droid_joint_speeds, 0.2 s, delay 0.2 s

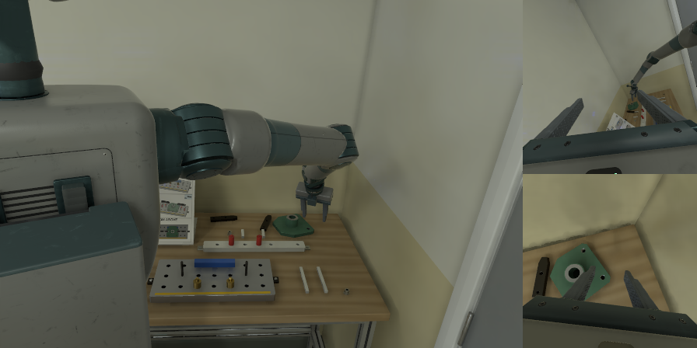R joints 52 73 -89 55 82 -33 -138, 518 -860 74, 29 -33 -90, -74 -67 0, 68. L joints 49 17 -6 106 101 -82 133, 597 49 616, 4 -100 -7, -94 -1 -35, 128. Torso joints 930. Base. Camera -497 -53 805, 80 -44 -41, -46 -89 6

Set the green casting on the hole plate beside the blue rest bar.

[0.11, 0.10, 0.03, 0.33, -0.17, -0.08, -0.06, 0.47, 0.00, 0.00, 0.00, 0.00, 0.00, 0.00, 0.00, 0.00, 0.000, 0.000, 0.000, 0.00]
